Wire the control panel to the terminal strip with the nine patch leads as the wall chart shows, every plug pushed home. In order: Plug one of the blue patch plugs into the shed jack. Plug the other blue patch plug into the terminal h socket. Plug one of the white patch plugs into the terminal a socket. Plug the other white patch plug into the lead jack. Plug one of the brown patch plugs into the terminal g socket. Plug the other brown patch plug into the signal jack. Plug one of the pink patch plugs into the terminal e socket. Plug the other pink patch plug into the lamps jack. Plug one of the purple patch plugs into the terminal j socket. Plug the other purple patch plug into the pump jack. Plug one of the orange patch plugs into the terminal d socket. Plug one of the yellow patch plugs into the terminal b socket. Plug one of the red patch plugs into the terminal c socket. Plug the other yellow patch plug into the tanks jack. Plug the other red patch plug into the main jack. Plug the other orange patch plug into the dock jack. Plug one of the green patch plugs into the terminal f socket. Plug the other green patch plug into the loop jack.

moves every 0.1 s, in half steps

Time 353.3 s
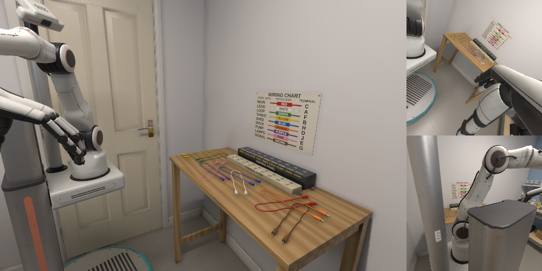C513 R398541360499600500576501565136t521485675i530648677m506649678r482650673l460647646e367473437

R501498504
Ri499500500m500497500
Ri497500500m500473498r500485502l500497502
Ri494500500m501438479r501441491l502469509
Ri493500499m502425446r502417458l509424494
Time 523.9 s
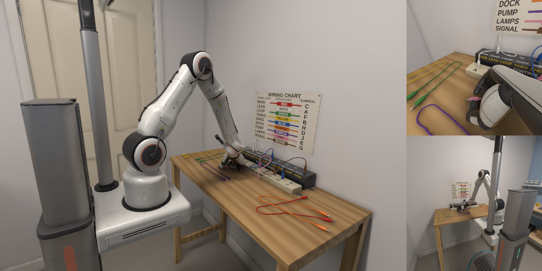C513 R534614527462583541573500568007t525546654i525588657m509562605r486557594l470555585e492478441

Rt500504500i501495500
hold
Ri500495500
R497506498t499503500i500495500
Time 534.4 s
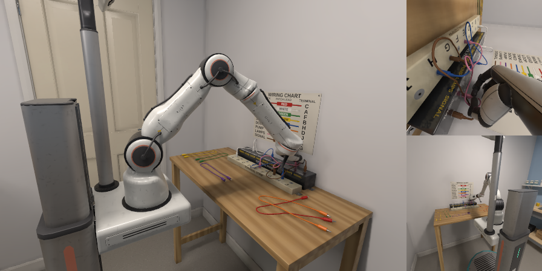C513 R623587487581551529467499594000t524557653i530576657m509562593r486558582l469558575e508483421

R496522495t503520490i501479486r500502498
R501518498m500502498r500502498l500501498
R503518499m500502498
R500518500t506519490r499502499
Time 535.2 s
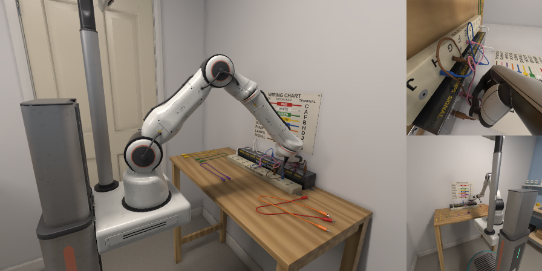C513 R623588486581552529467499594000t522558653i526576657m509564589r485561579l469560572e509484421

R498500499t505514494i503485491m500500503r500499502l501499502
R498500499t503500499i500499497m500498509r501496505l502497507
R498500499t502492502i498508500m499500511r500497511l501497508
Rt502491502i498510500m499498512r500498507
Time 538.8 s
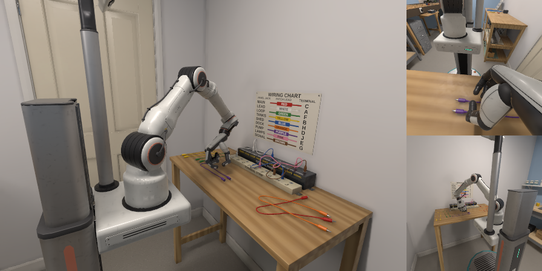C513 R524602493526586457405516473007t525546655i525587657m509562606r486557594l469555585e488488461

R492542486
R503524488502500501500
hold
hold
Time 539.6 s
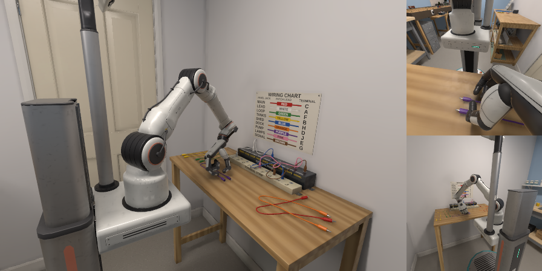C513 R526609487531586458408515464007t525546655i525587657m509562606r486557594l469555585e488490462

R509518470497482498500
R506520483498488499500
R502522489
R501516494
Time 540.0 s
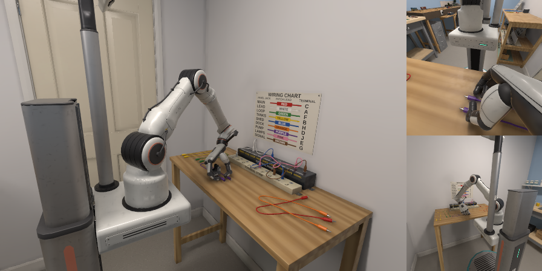C513 R527613484534585459411515457007t525546655i525587657m509562606r486557594l469555585e488491463

R500510496
R499508497t499500500
Rt499502500i500497500
Rt499504500i500496500
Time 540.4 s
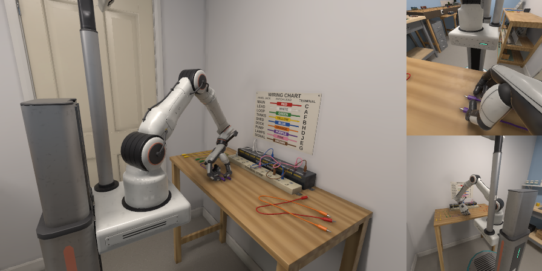C513 R527613484534585460411516457004t526548654i526585656m509562606r486557594l469555585e488491463

Ri500496501
Rt498503501i500496501
Rt498502501i500496501
Rt498502501i500496501
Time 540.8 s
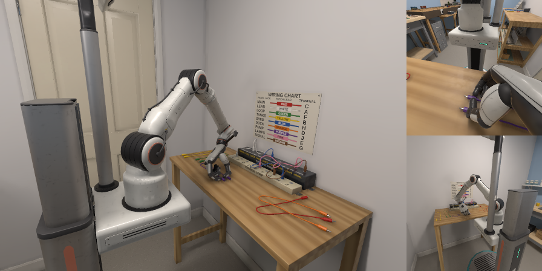C513 R527613484534585460411516457000t526552654i526580657m509562605r486557594l469555585e488491463

Rt498498500i500499500
Rt498501499i500498499m500500499r500500499l501500499
Rt499504498i501496497m500500496r500500496l501501496
Rt499507497i501493496m500499495
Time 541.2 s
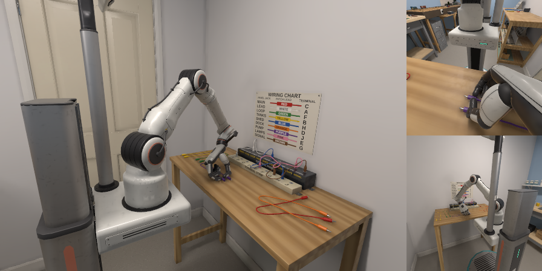C513 R527614484535585460411516457000t526552654i526580656m509562603r486557591l470556582e488491463

Ri501494497m500500495r500500496l501501496
Ri501493497m500500495r500500496l501501496
Rm500500496r500500496
Rm500500496r500501496l500501497
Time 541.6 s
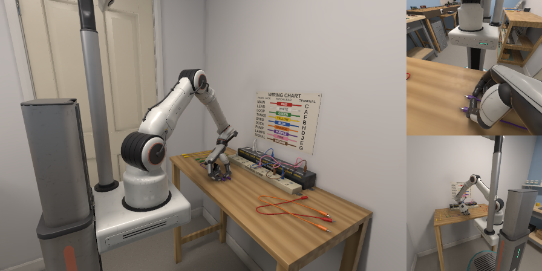C513 R527614484535585460411516457000t526552654i526579656m509561597r486557587l470557578e488491463

Rm500500496r500501496l500501497
R499502497m500500496r500501496l500501497
R499484497502502501500m500500496r500501496l500501497
R502462497504504500500
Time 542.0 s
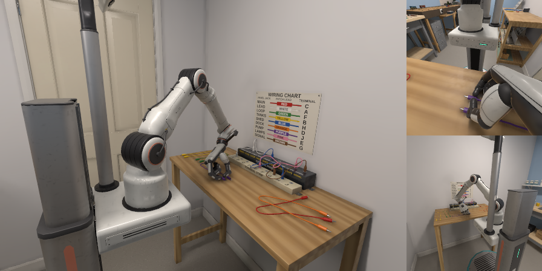C513 R527611484534585460411516458000t525552654i526579656m509562591r486559582l469559574e488490462

R514440492517512503500t500507497m500502497r499502498l500501498
R529430487528520508500i501494497r499502498
R547436479538528511500i501493496
R558450477542534511500r500501499
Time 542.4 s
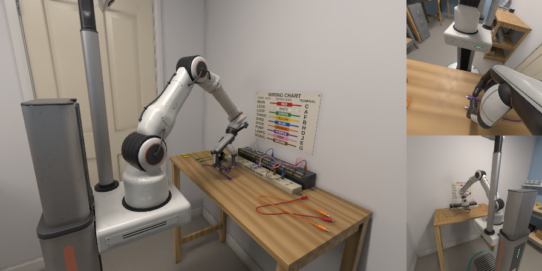C513 R534599482524594476405519477000t525552654i526579656m509564589r486560580l469559572e488480449

R564460475545536511500
R564466475546536509500
R560470473547534507500
R560474473546534504500
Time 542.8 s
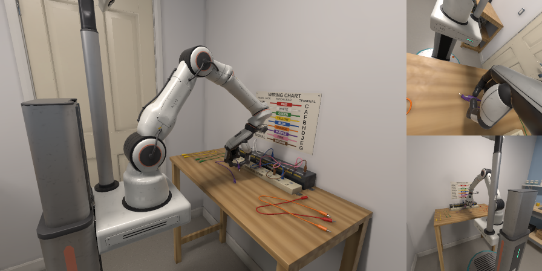C513 R547592478515599505401514509000t525552654i526579656m509564589r486561580l469559572e492475434

R560474473547534500500
R559478472546534497500
R560478471548534494500
R561480472547534491500
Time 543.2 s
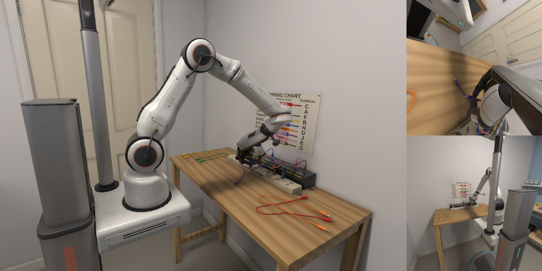C513 R561587474522591534408508538000t525552654i526579656m509564589r486561580l469559572e493472421

R561482472542534488500
R563486473542536485500
R569486471539538482500
R572488469537540478500
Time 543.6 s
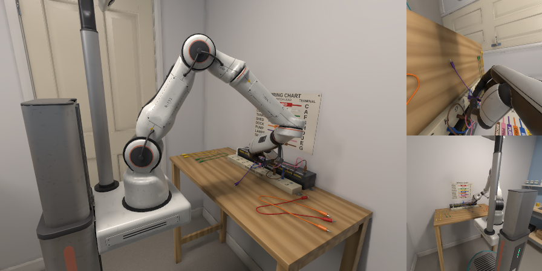C513 R576583470543574551423502563000t525552654i526579656m509564589r486561580l469559572e494471412

R581490467534540474500
R589494465528540473500
R596504469521538473500
R595518478516532477500
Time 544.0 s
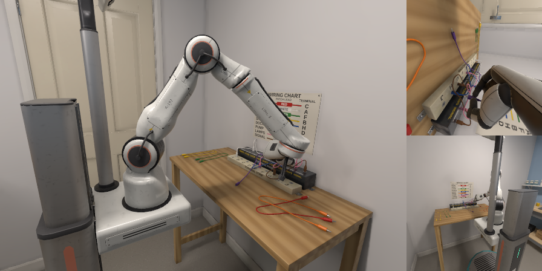C513 R598582462569554547444500583000t525552654i526579656m509564589r486561580l469559572e497473407

R571538494509520485500
R543552507504510493500
R517552510
R502540508
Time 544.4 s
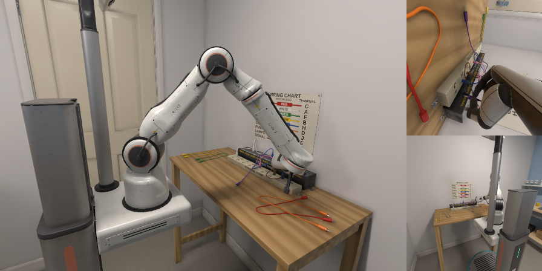C513 R607592462575550544449499586000t525552654i526579656m509564589r486561580l469559572e507481407

R495522504
hold
Rt501505498i501496498
Rt501503499i500498499
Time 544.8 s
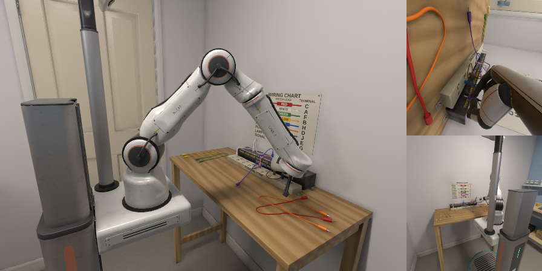C513 R607594463575549544449499586000t525552654i526579656m509564589r486561580l469559572e509482407

R496500502500502500500m500500501l501500501
Rr500500501
R497498501m500500502l501499501
hold
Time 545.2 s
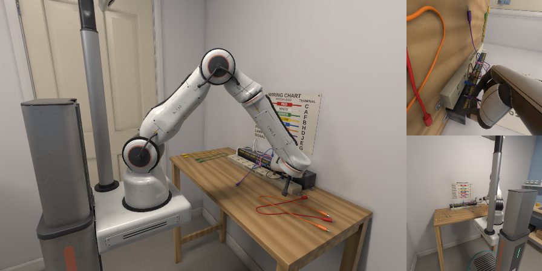C513 R607594463575549544450499587000t526552654i526580656m509563591r486560581l469559573e508482408

R497502501502498497500
R495510504502500492500
R497516505503500490500
R498516503
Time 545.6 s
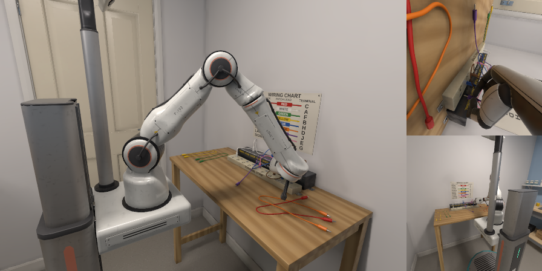C513 R607597464577545545450500586000t526552654i526580656m509564591r486560581l469559573e510483408

R498512499
R498510499
R498506499
R498506499
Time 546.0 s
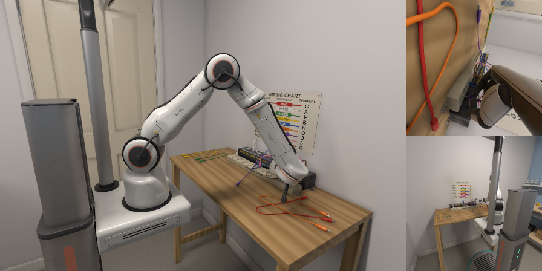C513 R607599464577545545450500586000t526552654i526580656m509564591r486560581l469559573e512485408

hold
R496502500t499503499i500496499r500500501l500500501
hold
hold
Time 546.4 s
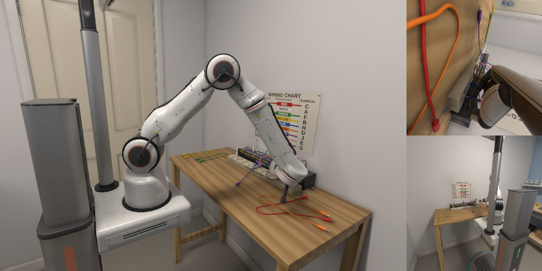C513 R607599464577545545450500586000t524552654i526579657m509564591r486560582l469559574e512485408

hold
R498500499503500502500t501505498i501494497r499500499
R499504497504500505500t501507497i502492496m500500499l501500499
R499506497504500505500i501493496r500501498
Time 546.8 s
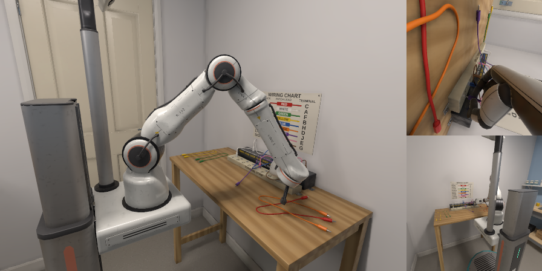C513 R607600464576545546450497586000t524552654i526579657m509564591r485560581l469559574e513486407

R499508497501500505500t501508497i501492496r500501498l500501499
R500508500500500504500t502509496i502490495m500500499l500501499
R500508500498500503500t502511495i502489494
R497508498t503512495i503488494
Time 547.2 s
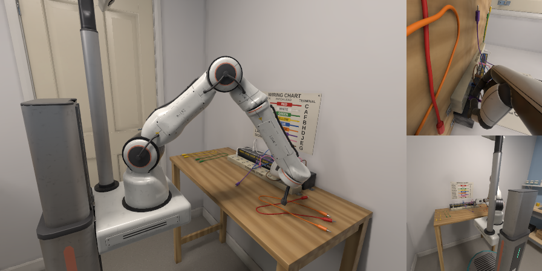C513 R607601464575548546450496586000t523552654i526579657m509563589r486561580l469560572e514487407

R493504496t503514494i503487493
R495504497
R498504499i501486492
R500504500
